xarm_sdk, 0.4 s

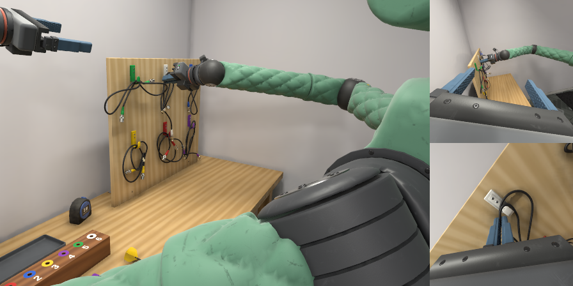R 973 -196 416, 97 17 -19, 4 -83 -56, 4. L 709 244 538, 18 -98 -7, -94 -15 -31, 110. Base. Camera -21 514 522, 69 -67 -27, -69 -72 5
right.set_servo_cartesian([973.1, -196.2, 416.2, -108.5, -54.0, -64.6])
right.set_gripper_position(35)
left.set_servo_cartesian([708.7, 244.0, 537.6, -102.8, -71.2, -157.5])
left.set_gripper_position(850)
base.move(0.0, 0.0, 0.0)

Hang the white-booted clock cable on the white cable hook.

right.set_servo_cartesian([972.2, -197.0, 398.2, -108.4, -54.0, -64.7])
right.set_gripper_position(0)
left.set_servo_cartesian([708.8, 243.9, 537.6, -102.7, -71.2, -157.5])
